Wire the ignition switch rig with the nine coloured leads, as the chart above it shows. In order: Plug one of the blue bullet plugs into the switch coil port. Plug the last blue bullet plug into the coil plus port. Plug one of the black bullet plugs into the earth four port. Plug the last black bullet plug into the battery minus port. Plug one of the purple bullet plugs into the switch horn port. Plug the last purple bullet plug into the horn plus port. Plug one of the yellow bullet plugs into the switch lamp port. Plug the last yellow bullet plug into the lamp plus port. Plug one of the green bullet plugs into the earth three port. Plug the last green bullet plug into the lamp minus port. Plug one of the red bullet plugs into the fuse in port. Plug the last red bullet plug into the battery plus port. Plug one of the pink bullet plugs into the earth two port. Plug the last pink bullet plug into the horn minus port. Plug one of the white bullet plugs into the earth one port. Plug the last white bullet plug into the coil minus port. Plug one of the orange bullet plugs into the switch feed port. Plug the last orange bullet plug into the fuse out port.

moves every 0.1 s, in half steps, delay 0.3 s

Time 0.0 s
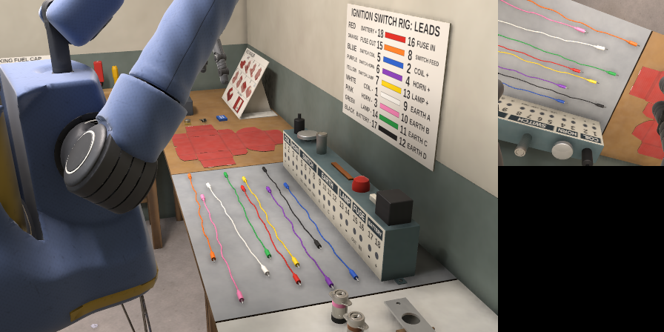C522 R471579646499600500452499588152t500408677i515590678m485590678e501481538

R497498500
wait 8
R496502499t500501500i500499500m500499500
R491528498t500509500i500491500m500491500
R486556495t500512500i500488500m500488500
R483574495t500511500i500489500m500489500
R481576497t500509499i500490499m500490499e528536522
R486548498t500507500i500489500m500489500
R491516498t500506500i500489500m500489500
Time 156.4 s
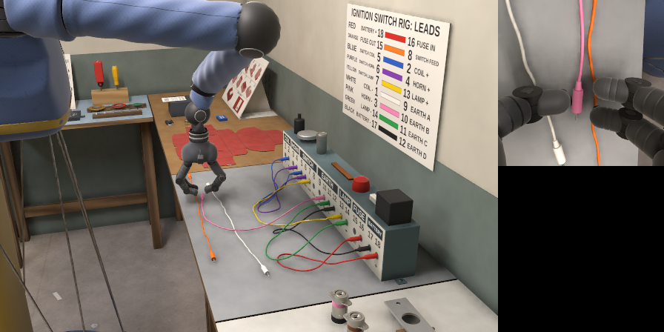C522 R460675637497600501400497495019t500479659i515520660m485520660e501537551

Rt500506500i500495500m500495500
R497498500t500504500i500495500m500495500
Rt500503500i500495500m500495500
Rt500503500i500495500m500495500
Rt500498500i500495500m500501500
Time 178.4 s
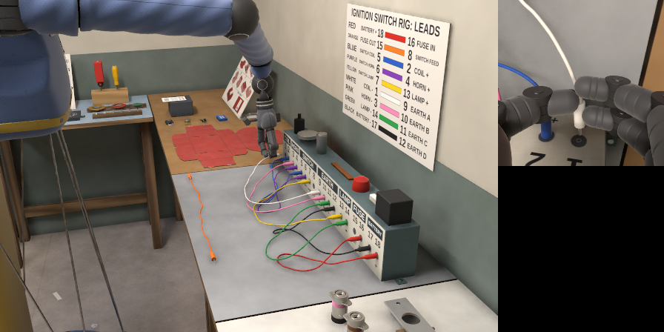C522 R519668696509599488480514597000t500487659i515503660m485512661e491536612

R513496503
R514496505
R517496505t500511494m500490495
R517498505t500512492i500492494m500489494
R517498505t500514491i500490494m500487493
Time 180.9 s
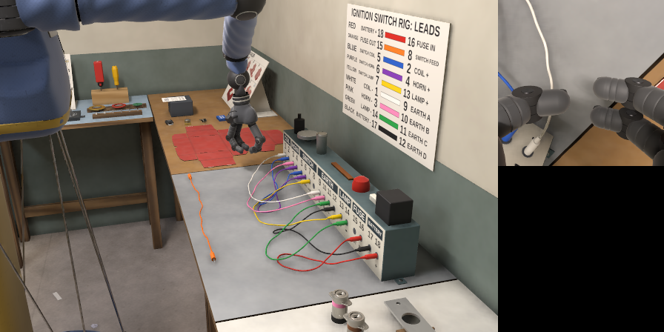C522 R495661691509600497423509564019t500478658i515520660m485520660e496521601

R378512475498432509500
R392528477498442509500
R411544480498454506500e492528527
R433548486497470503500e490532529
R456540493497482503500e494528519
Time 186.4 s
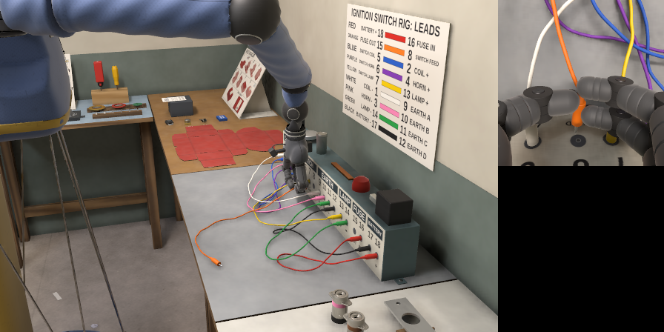C522 R535668626504599511479490597000t500487659i515505659m485511661e499525529

hold
R499498501501498499500
R499500501502490491500
R500500500503484484500
R504498501502488489500
R507498501501494496500
R507498504
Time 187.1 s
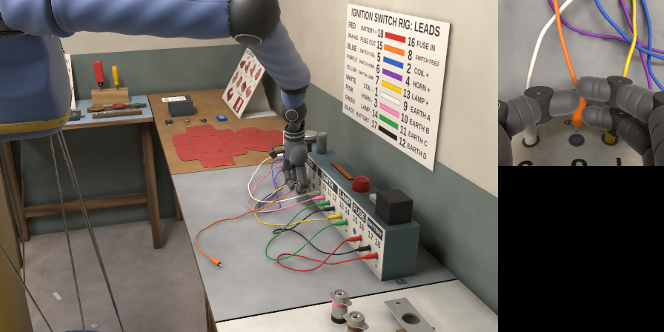C522 R536668626507599513474490596000t500488660i515505659m485511661e499525528

R506498502
R507496504
R507496504
R506496502
hold
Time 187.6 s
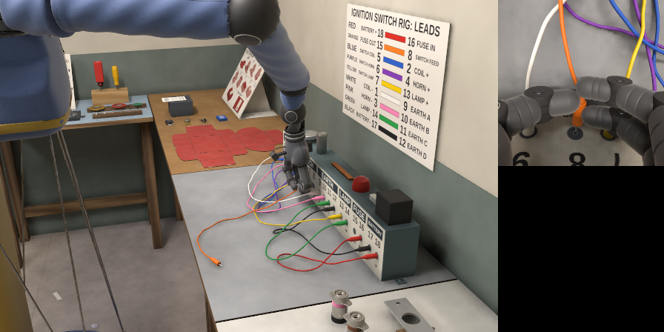C522 R538668626510599514469490595000t500488660i515505659m485511662e499525528

hold
hold
hold
hold
R509496505
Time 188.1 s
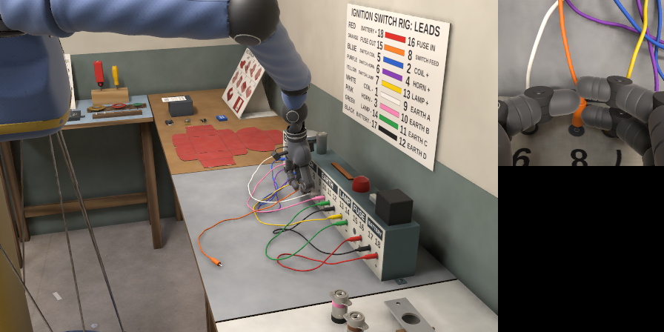C522 R539668626510599514469490595000t500488660i515505660m485511661e499525528

R517496507
R522496509
R522494509
R523496504
Ri500487492m500481489
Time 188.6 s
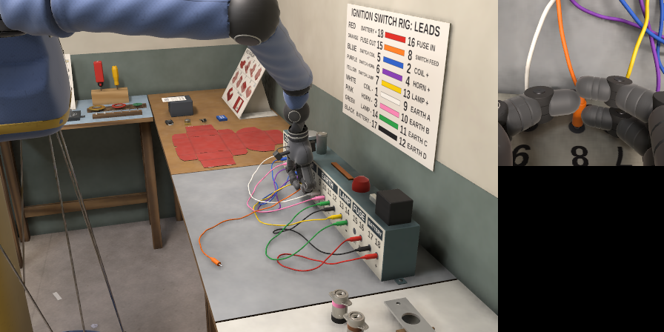C522 R540668627510599514469490595000t500488660i515505660m485511661e499526529

R504496504
R497496500
R496498502e500498500
R496498502
hold
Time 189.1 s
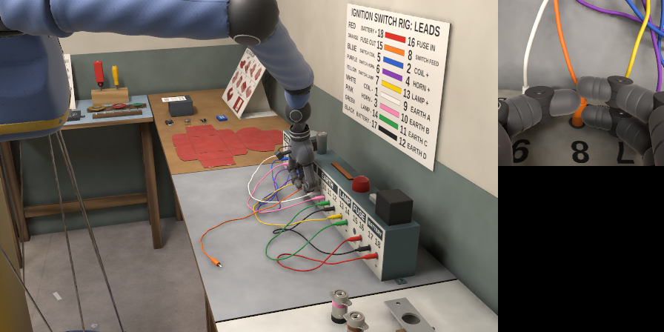C522 R541668627510599514469490595000t500488660i515505660m485511662e499526530

hold
R497498503500500500500t500517488i500489493m500483490
R497494500t500507494i500499497m500493494
R488476495500504500500t500495499i500510500m500504498
R475458486499512501500t500491500i500514500m500508498
R448456459496532502500t500490500i500514501m500509499
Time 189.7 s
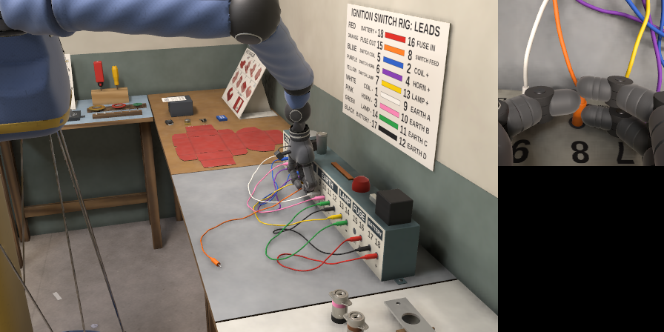C522 R541668627510599514470490595000t500488660i515505660m485511662e499525529

R427470432495552503500t500494500i500508501m500506500e485490441
R417486413495556506500t500498499e480498429
R419496407496548507500i500499500
R419500404496544507500i500499500
R422502404496542504500e468504421
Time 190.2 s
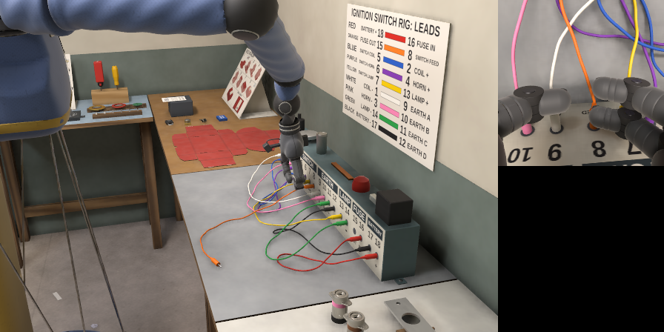C522 R532661618512599510492491599019t500478660i515520660m485520660e497521520

R421502403498540506500
R421502405496540507500
R419504404496540507500e457510413
R422500404498540506500e450506412
R423500403499540507500e441506407
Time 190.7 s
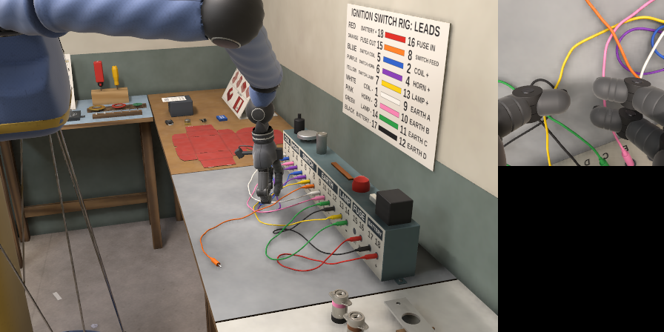C522 R509661590509600503536494593019t500478659i515520660m485520660e486523493

R422500404499540507500e436504406
R422504407500540506500e429506408
R425512409500538506500
R434526420500532506500
R444544434499526504500
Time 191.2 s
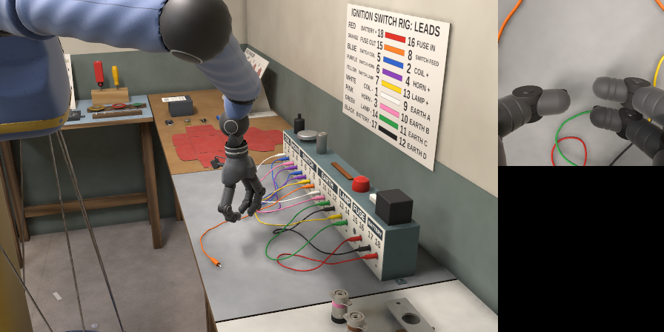C522 R491662567505600500565497576019t500478659i515519660m485520660e474524474

R459546456499520504500
R473538473500512503500
R487520488
R494504495500502500500
hold
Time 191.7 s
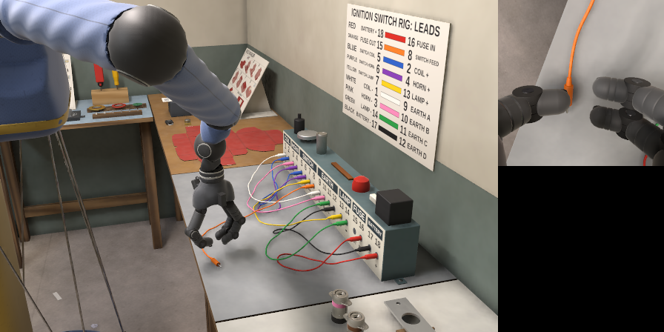C522 R475670547500600500583500555018t500478659i515519660m485520660e459529457

hold
R497514503499498499500e507500504
R495530503499496499500
R496532504
R496526502t500504500i500496500m500496500
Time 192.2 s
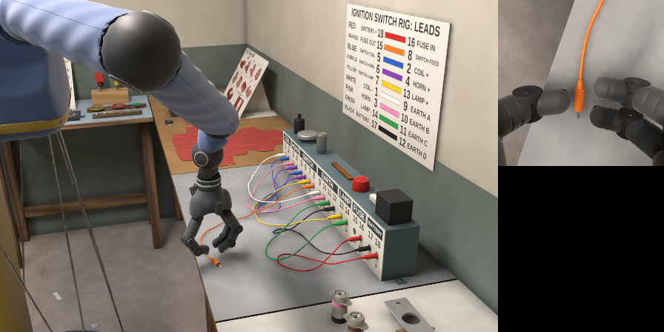C522 R474673545500600500585500553018t500478659i515519660m485520660e457530455

R497514500t500505500i500495500m500495500
R497504500t500505500i500495500
Rt500504500i500495500m500495500
Rt500503500i500495500m500495500
Rt500503500i500495500m500495500
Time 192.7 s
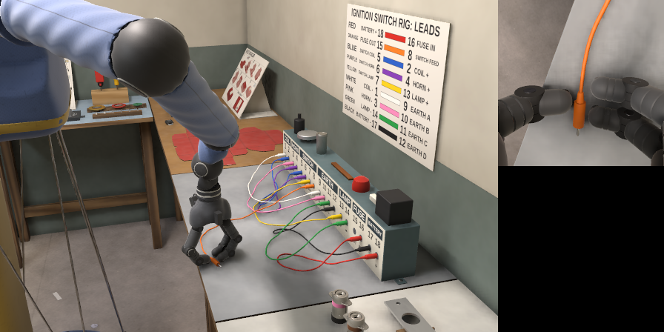C522 R473681546500600499584500555011t500482659i515516660m485516660e459533458

Rt500499500i500495500m500500499
Ri500495500m500501500
Ri500494499
Ri500494499
Rt500503498i500498498m500498499
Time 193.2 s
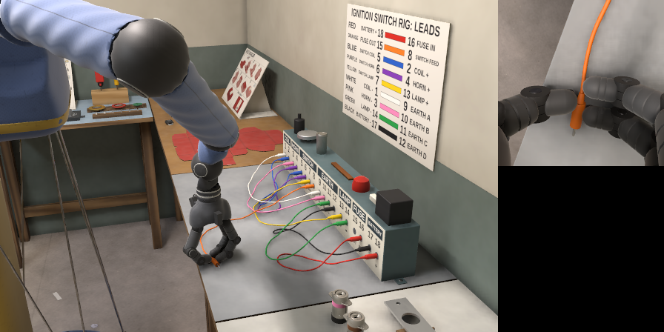C522 R473681546500600500584500555004t500485659i515510661m485512660e459533458

Rt500508496i500496497m500494497
R499492501t500510495i500495496m500493496
R501470501500498500500t500508496
R511442502500494500500m500493497
R539420505499480499500t500507496e497458492
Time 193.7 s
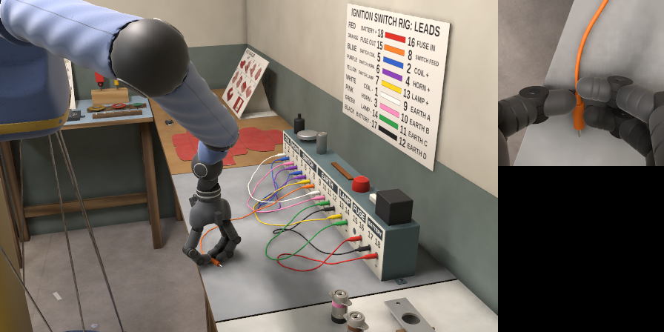C522 R473681546500600500584500555001t500485658i515505659m485513660e459533458

R567414509497464500500t500509495i500494497m500492496e512452508
R598434513496452502500e530460527
R618460514496444502500t500510495m500491496e541472539
R625482512496442499500t500510494i500493496e544480544
R627492511497442497500t500511494m500490496e545484548
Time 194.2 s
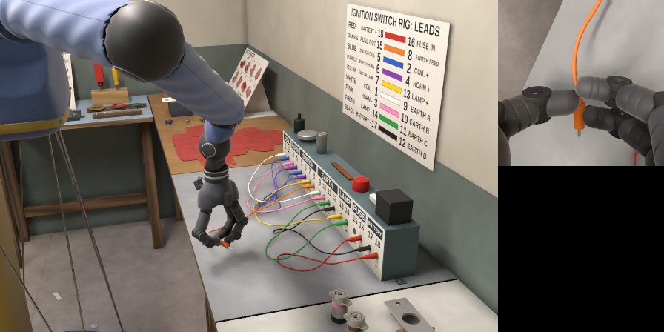C522 R481666546501600499575500566000t500486658i515504659m485512660e459526457

R627496511497440497500i500492496m500489495e549490554
R624498511496440496500t500512493
R625494512497442495500i500491495m500488494e545490558
R624498511498442496500t500513492e543492560
R612508509498450496500i500490494m500487494e536516550
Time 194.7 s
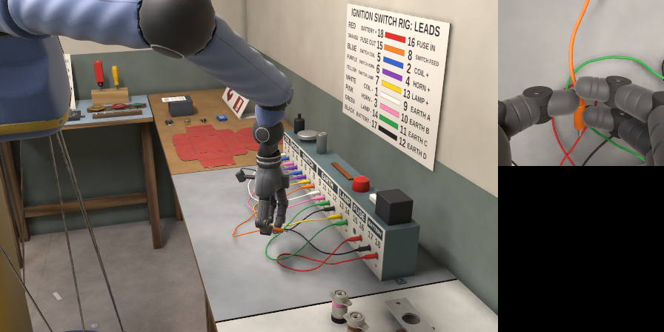C522 R515661549502600498531502595000t500487659i515504659m485512660e470520469

R594522509498462496500t500514491
R568530507498476496500
R547528507498488496500t500515490i500489493m500486493e517532532
R522514506t500516490
R503504503500498497500
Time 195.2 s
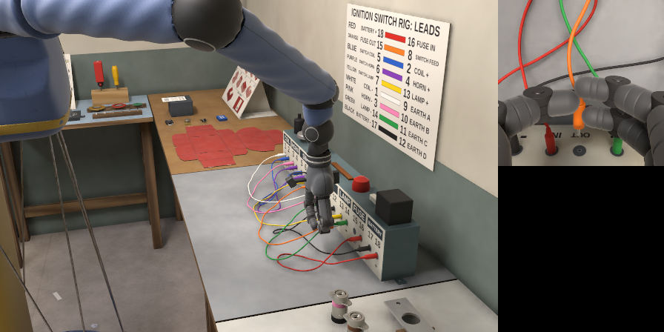C522 R546664552505600498484503599000t500487659i515503659m485512660e481521484

hold
Rt500513492i500492495m500488494
Rt500509495i500494497m500491496
hold
hold
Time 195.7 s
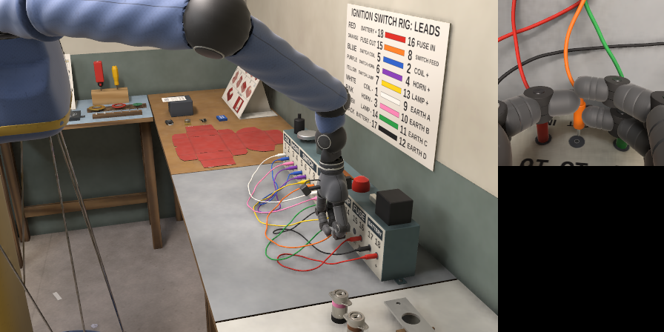C522 R552668552506600498478504598000t500488659i515503659m485512660e483524488

R501496501
R506498500501502499500
R509498502
R509498502
R510496506
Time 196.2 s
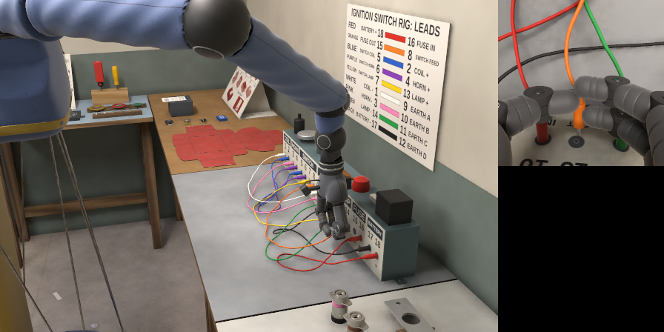C522 R553668553507600498478504598000t500487660i515503660m485512661e483524488

R512496505
R514494505
R517494505t500510493m500490495
R519496506t500512492i500492495m500489494
R519496506t500514491i500491494m500487493
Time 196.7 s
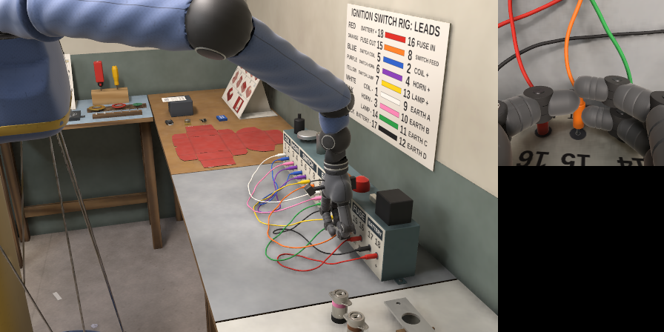C522 R556668553507600498479503598000t500487660i515503660m485512661e484525490

Rt500516490i500489493m500486492
Rt500517488i500488492m500484491
R500496503t500519487i500487491m500483490
R496496502
R494496500
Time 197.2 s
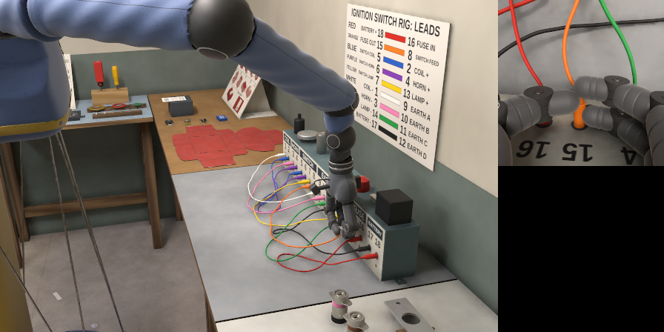C522 R559668553507600498479503598000t500487660i515503660m485512661e485525492

Rm500483490
hold
Rt500516489i500489493m500485492
Rt500512492i500492495m500488494
Rt500510494i500494496m500490495
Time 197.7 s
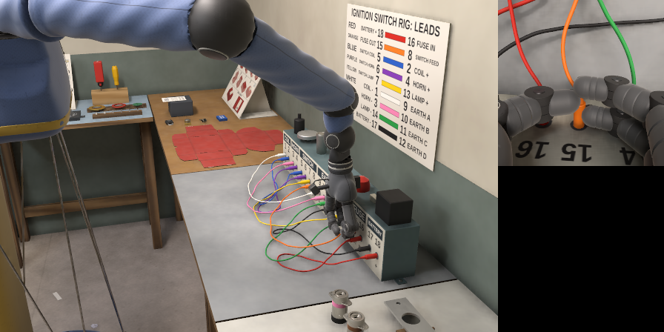C522 R558668554507600498479503598000t500488660i515502660m485512661e485525491

Rt500508495i500496497m500492496
Rt500502497i500504499m500498498
R496482502t500494500i500513500m500505499
R492458503t500491500i500516500m500508499e498480496
R485428516500500500500t500491500i500514500m500508499
R480406541t500496499i500507500m500505500
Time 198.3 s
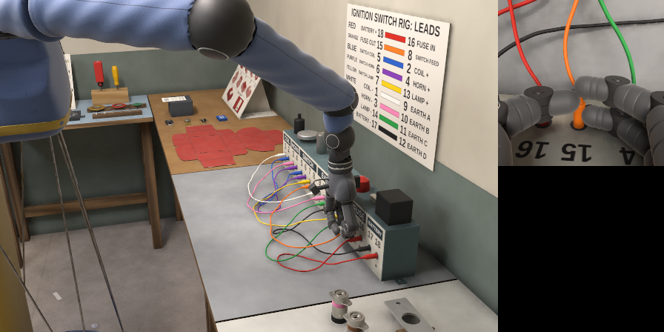C522 R558668554507600498479503598000t500487660i515505660m485512661e485525490

R475398561500500503500t500496499i500505500m500504500
R476394572499498504500t500490500i500512500m500511500e513450528
R475394574500498506500t500487500i500513500m500513500e515450532
R473394575e513450533
R473394575500500506500
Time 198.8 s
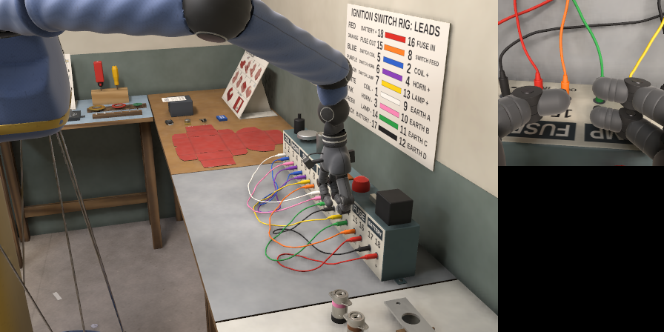C522 R555650561507600499479503598019t500478659i515520660m485520660e484516489

R473394575
R475392574
R473392575500498506500e512450543
R473394575e513448549
R475394577e511448550
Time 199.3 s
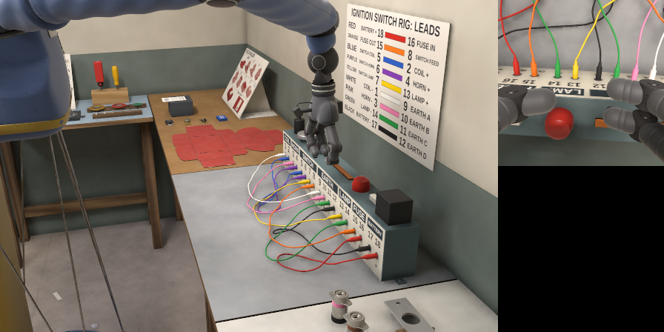C522 R548623579504600499478502598045t500465659i515532660m485533660e486502496

R476406569500500503500e507444549
R479420556502500504500e499426547
R485444538e495430541
R490462523500500503500e496454529
R494482510e498478517
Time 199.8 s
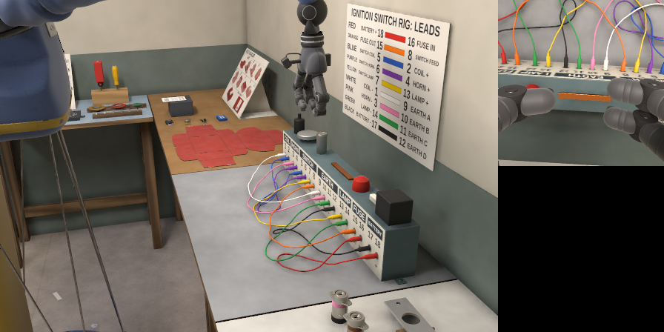C522 R541594600502600500477501597045t500465659i515533660m485533660e488483509

R496492504
hold
hold
hold
hold
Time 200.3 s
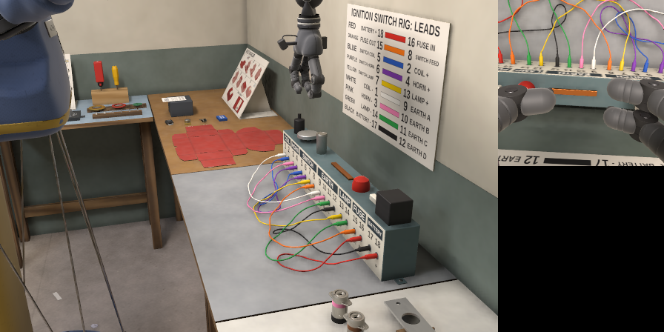C522 R540588604500600500477500597045t500465659i515533660m485533660e487475513

hold
hold
R497498503
hold
hold
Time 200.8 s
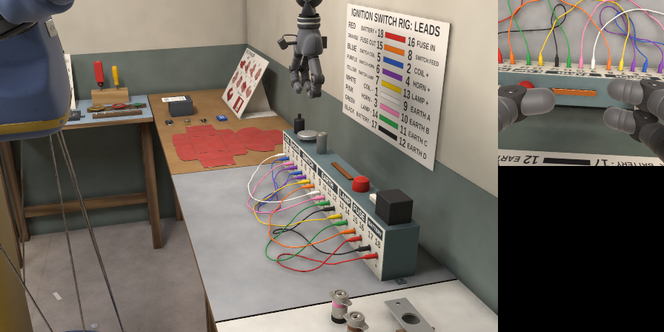C522 R540588604500600500477500597045t500465659i515533660m485533660e487475513

R496496502
hold
hold
hold
hold
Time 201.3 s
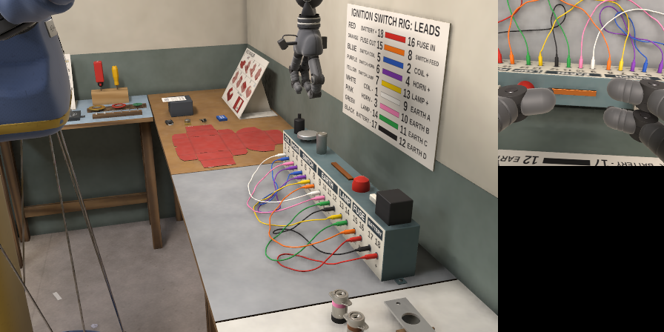C522 R540588604500600500477500597045t500465659i515533660m485533660e487475513

done
